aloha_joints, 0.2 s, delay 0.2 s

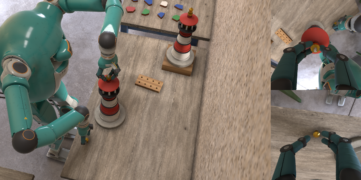R joints 74 81 -87 129 73 -65 -31, 333 -277 48, 0 0 -100, -18 98 0, 30, tips 0 -24 145, 12 23 146, -12 23 147. L joints 120 24 -69 78 -72 98 -52, 409 -100 354, -1 -2 -100, -71 -71 2, 16, tips 0 17 146, 12 -16 146, -12 -16 146. Torso joints 467. Base. Camera 683 -942 1504, -10 57 -82, 97 23 4
[2.101, 0.416, -1.207, 1.364, -1.256, 1.704, -0.913, 0.13, 0.000, 0.017, 0.146, 0.012, -0.016, 0.146, -0.012, -0.016, 0.146, 1.292, 1.406, -1.517, 2.248, 1.268, -1.143, -0.548, 0.23, 0.000, -0.024, 0.145, 0.012, 0.023, 0.146, -0.012, 0.023, 0.147, 0.467, 0.000, 0.000, 0.000]

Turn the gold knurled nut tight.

[2.061, 0.407, -1.147, 1.375, -1.306, 1.752, -1.798, 0.01, 0.000, 0.009, 0.143, 0.012, -0.009, 0.144, -0.012, -0.011, 0.145, 1.292, 1.405, -1.517, 2.248, 1.268, -1.143, -0.547, 0.23, 0.000, -0.024, 0.145, 0.012, 0.023, 0.146, -0.012, 0.023, 0.147, 0.468, 0.000, 0.000, 0.000]
